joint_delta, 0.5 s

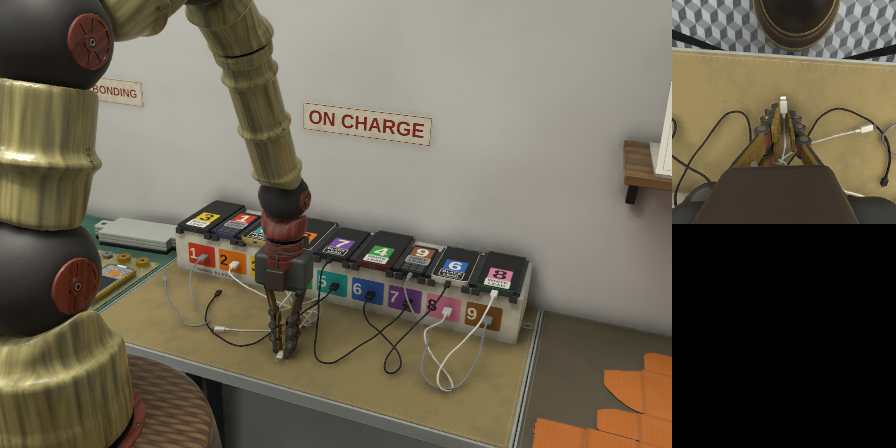R joints 14 15 47 95 -1 25 170, 488 -114 20, -3 0 -100, 4 100 0, 11. Torso joints 268. Base. Camera -448 -409 682, 89 20 -40, 23 -97 3

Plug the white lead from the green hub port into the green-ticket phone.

R496445474534488541224489 B500500500
